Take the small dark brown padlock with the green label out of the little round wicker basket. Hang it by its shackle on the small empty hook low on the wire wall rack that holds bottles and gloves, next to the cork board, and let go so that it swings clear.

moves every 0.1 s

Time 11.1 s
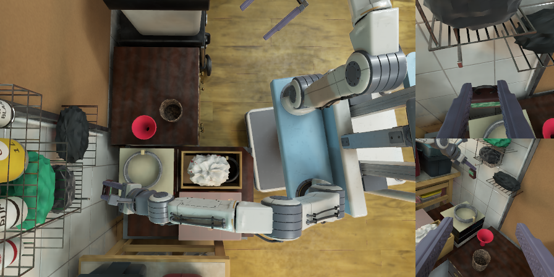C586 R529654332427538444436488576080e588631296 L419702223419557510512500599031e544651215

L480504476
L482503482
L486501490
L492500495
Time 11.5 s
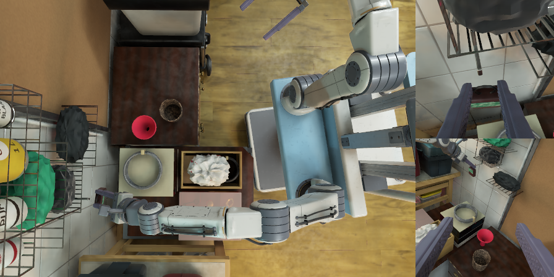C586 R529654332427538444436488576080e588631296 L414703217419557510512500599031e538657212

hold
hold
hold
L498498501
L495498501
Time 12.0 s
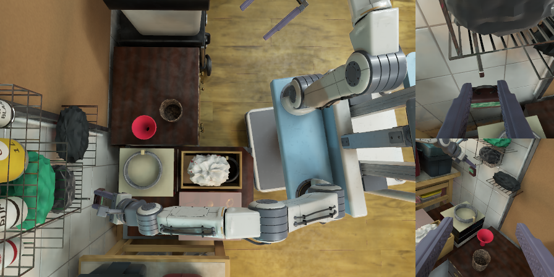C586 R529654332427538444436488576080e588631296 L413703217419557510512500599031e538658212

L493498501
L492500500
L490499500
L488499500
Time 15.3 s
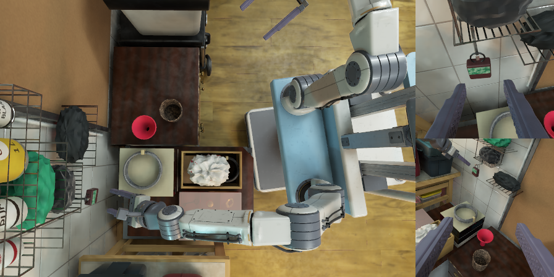C586 R529654332427538444436488576080e588631296 L428696217419557510512500599047e552645212

hold
hold
hold
hold
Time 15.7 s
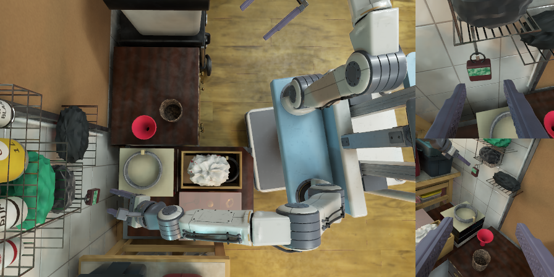C586 R529654332427538444436488576080e588631296 L428696217419557510512500599047e552645212

hold
hold
hold
hold
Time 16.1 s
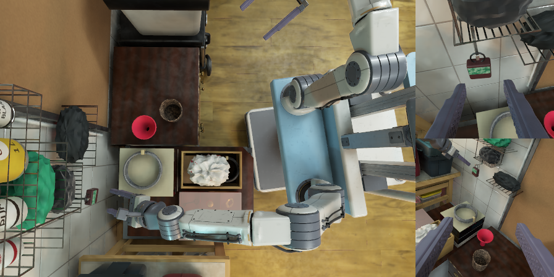C586 R529654332427538444436488576080e588631296 L428696217419557510512500599047e552645212

hold
hold
hold
hold
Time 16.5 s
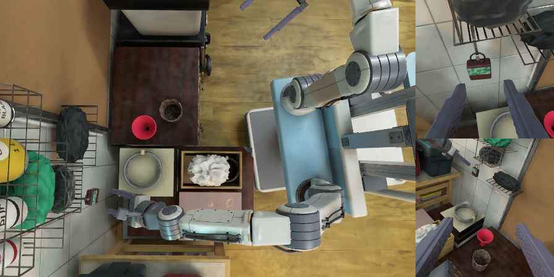C586 R529654332427538444436488576080e588631296 L428696217419557510512500599047e552645212

done
